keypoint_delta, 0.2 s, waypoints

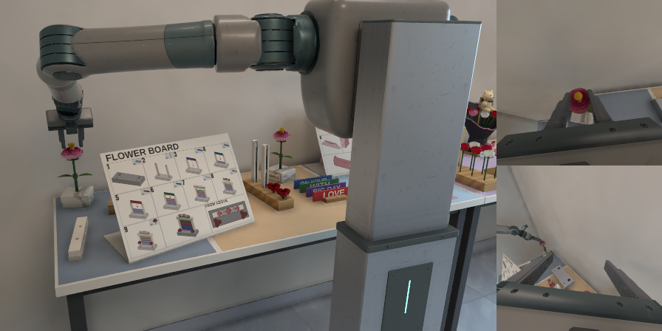R 200 100 1623, -91 35 21, 31 25 92, 128. L -586 368 1360, -29 72 63, 91 0 42, 42. Base. Camera 585, 0 31 95, 100 -1 0

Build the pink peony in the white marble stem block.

R500500500500500500500500500 L501494498501501499501501499 B500500500
